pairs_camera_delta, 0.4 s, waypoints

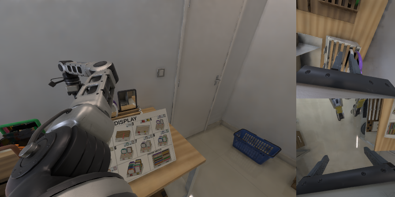R 295 152 49, 0 91 42, -57 -35 74, 110. L -412 26 595, 0 91 42, -41 -38 83, 21. Base. Head 55 25. Camera 563, 0 -91 -42

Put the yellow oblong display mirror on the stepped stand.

R: position x=-2 y=-2 z=-1 rotation rx=+0.1 ry=+0.0 rz=-0.1 | L: position x=-2 y=+1 z=-1 rotation rx=+0.2 ry=+0.1 rz=-0.2 | base forward=-73 left=+0 turn_left=+0.2 | head pan=-0.7 tilt=-0.1
